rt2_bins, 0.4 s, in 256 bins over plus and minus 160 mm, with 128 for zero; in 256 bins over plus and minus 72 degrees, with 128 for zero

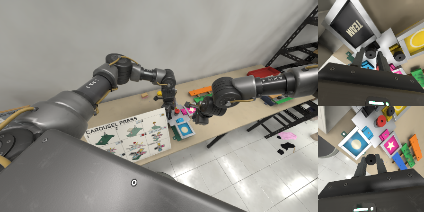R 504 -57 204, 31 14 -94, 92 19 33, 27. L 544 105 107, -2 -11 -99, 98 -19 0, 38. Base. Head 20 52. Camera 121 27 730, 58 21 -78, 34 -94 0

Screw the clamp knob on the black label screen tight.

0 128 128 128 128 128 128 255 128 128 128 134 126 128 255 128 128 128 128 128
